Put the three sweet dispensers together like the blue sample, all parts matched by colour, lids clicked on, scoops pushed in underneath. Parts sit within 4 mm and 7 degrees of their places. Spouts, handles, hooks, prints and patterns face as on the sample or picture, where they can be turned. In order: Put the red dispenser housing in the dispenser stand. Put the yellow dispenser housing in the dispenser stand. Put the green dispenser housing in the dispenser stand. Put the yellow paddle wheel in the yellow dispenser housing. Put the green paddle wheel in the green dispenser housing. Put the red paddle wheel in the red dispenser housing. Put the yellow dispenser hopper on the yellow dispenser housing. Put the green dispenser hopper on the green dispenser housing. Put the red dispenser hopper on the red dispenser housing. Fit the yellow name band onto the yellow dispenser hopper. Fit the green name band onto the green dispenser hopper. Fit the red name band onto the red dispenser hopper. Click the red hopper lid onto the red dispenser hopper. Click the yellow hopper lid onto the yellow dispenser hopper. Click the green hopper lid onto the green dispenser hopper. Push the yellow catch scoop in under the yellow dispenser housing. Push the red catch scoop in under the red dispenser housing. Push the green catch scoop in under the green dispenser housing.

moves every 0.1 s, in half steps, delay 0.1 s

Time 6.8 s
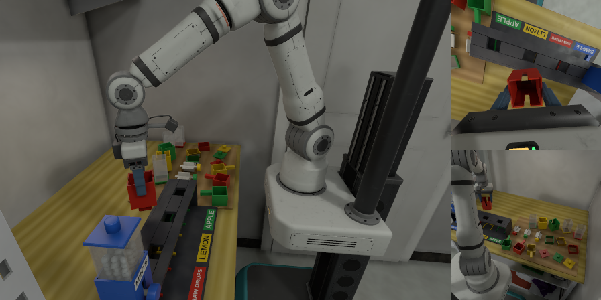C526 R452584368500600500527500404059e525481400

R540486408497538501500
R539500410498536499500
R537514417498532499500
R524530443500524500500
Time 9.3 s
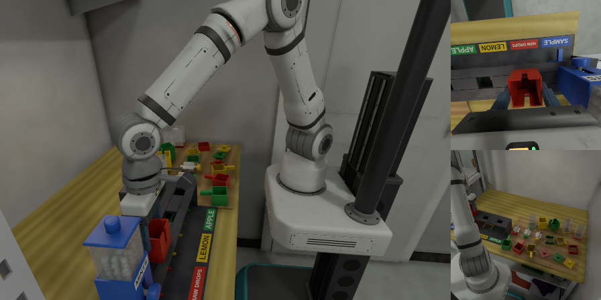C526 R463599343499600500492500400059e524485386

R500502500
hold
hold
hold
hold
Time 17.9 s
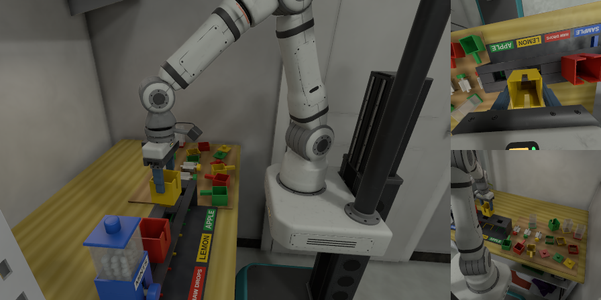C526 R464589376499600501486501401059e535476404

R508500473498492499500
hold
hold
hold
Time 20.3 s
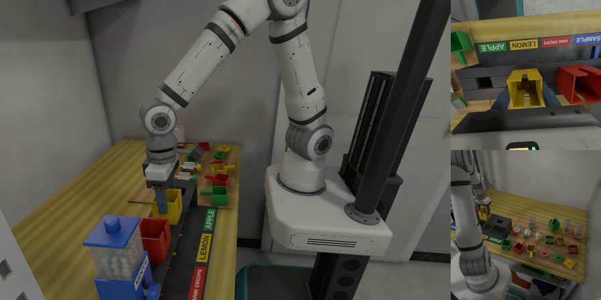C526 R465599371500600499493499400059e529479400

hold
hold
hold
hold
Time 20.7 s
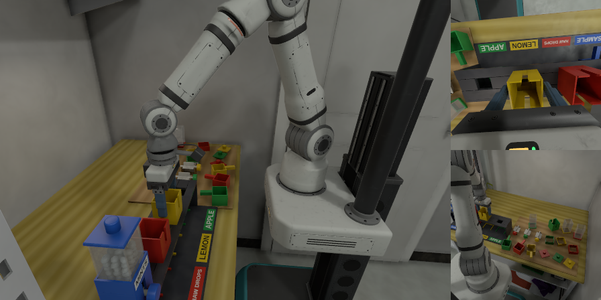C526 R466600371500600500493500400074e529479399

hold
R498470499
R497438501
R498412512500498500500
R494408527500494500500
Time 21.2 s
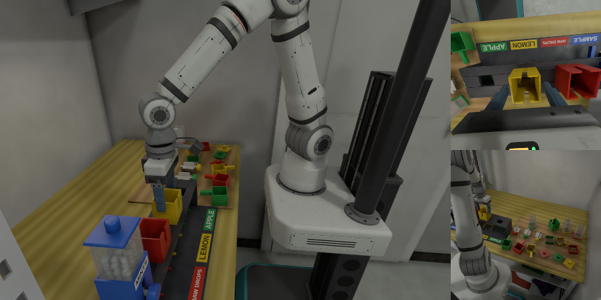C526 R465594371500600499493499400074e532478401

R485438560500490500500
R478478591500486500500
R473508607501482498500
R472520609500482500500
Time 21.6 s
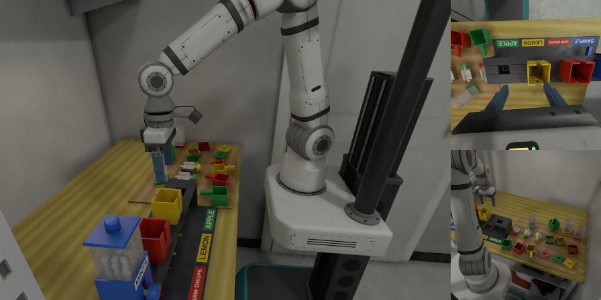C526 R463581383499600499499499400074e538475408

R472526609502482501500
R472528611502482501500
R472530611502482501500
R472528611500482500500
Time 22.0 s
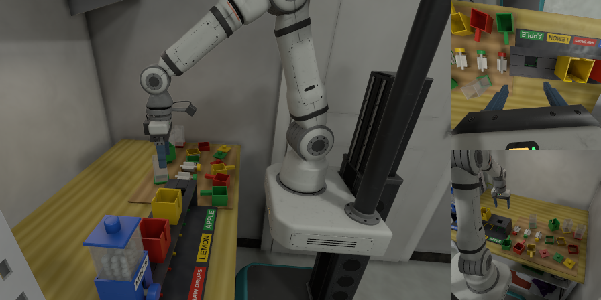C526 R457585406500600499513499401074e534476414

R473528611500482500500
R473528611502482501500
R472528609502482501500
R472528609502482501500
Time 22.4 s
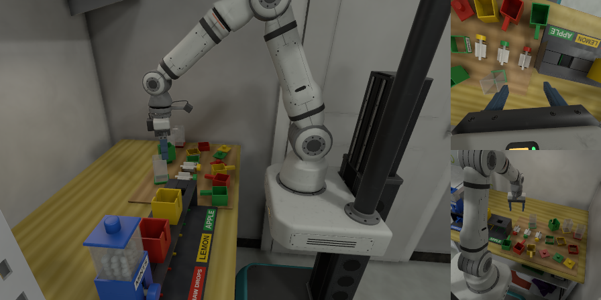C526 R451591429500600499526499403074e526479421

R472528611502482501500
R472528609502482501500
R472528609500482500500
R472528609500482500500
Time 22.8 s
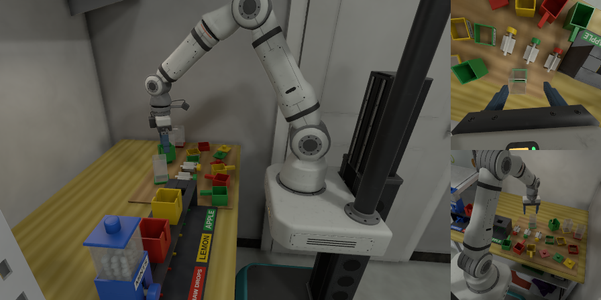C526 R445597452500600500538500408074e517484431

R472528609502482501500
R474526609502482501500
R475526605502482501500
R475526601501484503500
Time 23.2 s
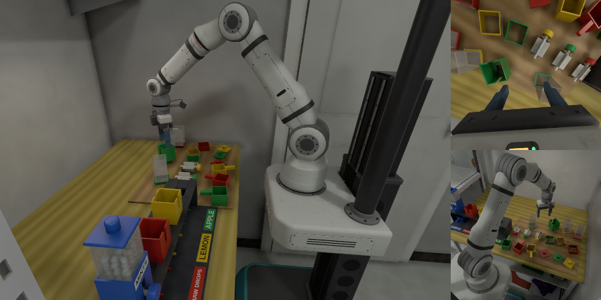C526 R440602475500600500550499414074e509493443

R479520579500486500500
R486514557500490500500
R493506529
hold
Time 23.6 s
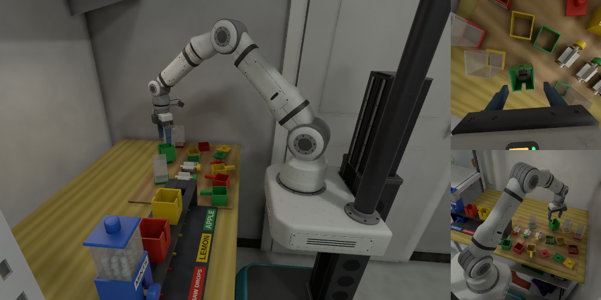C526 R435607493501600499559499419074e504501453

hold
hold
R500500500
hold
R500510500
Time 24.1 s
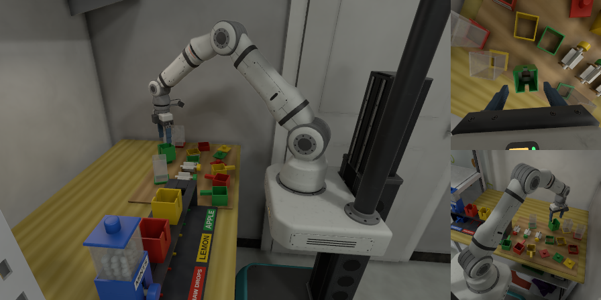C526 R435607494500600500559500420074e504502454

R501528498
R501542498
R499542497
R500536500
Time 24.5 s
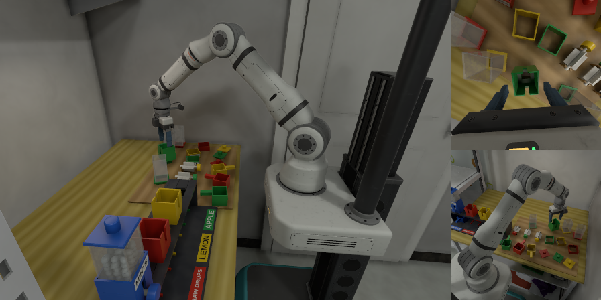C526 R435612494500600500559500420074e502504455

R500534500
R500526500502500501492
R500514500
R500506500
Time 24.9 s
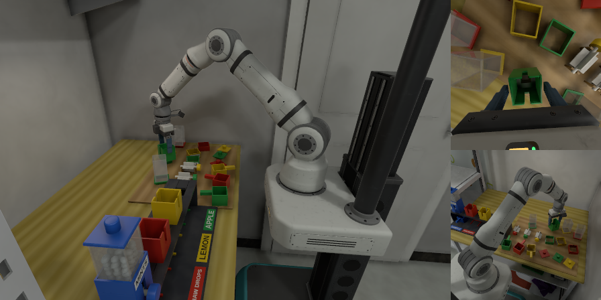C526 R435619494500600500559500419074e500507456

R502502501500500500492
hold
R500498500500500500492
hold
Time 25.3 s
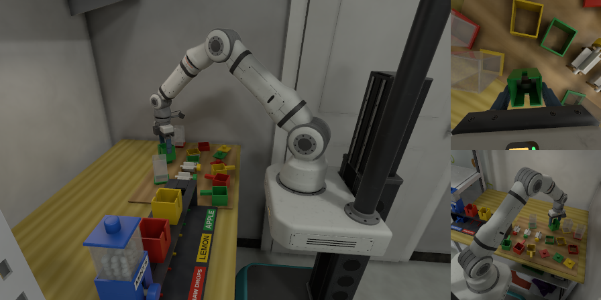C526 R435620494500600501559500419060e500507456

R500500500500500500492
hold
R501486498
R500460500
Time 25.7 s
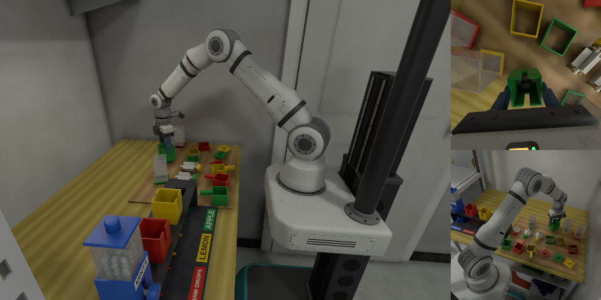C526 R435620494500600501559500419059e499507456

R501430498
R501408498
R504398489500504500500
R510396474498506499500
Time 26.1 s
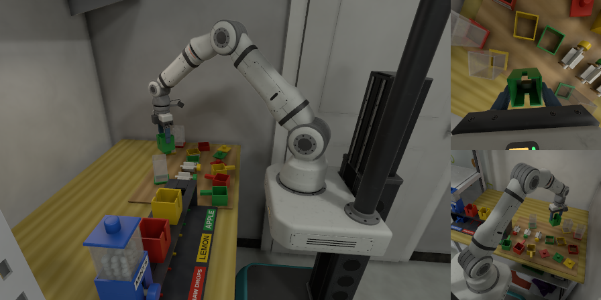C526 R435605493500600501559501419059e504502453

R517410451498510499500
R525432428500516500500
R529456413500520500500
R535478402500520500500
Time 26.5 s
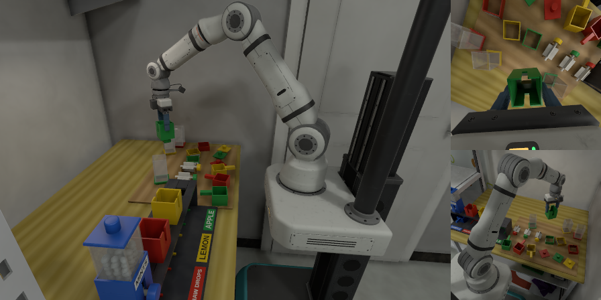C526 R439588481499600501551501414059e513491445

R536494398498522499500
R536502398498522499500
R534504398498522499500
R536502398500522500500
